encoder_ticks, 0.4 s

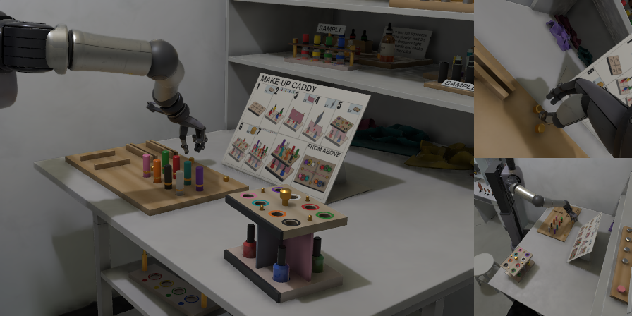R joints 83 39 68 77 -132 -53 86, 616 -202 817, -1 0 -100, 91 -41 -1, 24, tips 12 21 104, 20 58 105, 5 57 105, -9 34 55. Torso joints 792. Base. Camera -838 -1145 1327, 84 46 -30, 48 -88 2
2992,2493,2825,2924,551,1446,3024,24,12,21,104,20,58,105,5,57,105,-9,34,55,792,0,0,2048

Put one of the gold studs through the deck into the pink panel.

2985,2486,2823,2913,545,1455,3028,24,13,21,104,20,57,104,5,57,104,-9,34,55,792,0,0,2048
